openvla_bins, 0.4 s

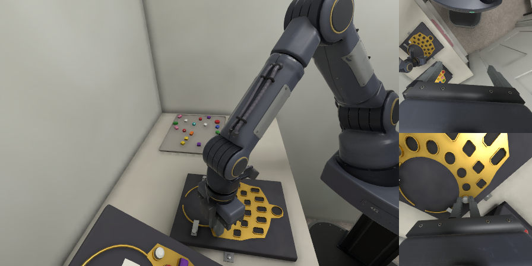R 43 236 499, -3 85 52, 58 44 -68, 16. L 362 -32 108, 5 82 57, 64 41 -65, 110. Base. Camera 518, -5 -82 -57

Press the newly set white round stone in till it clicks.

128 129 129 128 128 127 59 128 128 128 128 128 128 255 128 128 128
